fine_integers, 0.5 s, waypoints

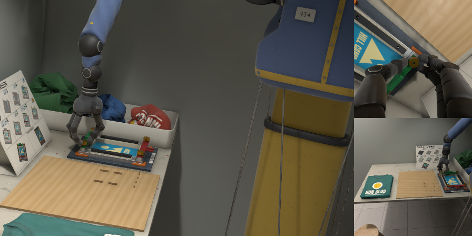R 252 -764 73, 0 0 -100, 80 -60 0, 24, tips 0 -24 176, 15 22 178, -15 22 178. Camera 2032 233 803, -90 -33 -28, -38 91 15
25179,-76426,7336,-28112,-13958,-21,2353,0,-2369,17604,1517,2232,17789,-1517,2236,17758

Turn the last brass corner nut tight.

25150,-76684,7302,-18484,-25404,-24,2263,0,-2378,17600,1517,2204,17783,-1517,2271,17748
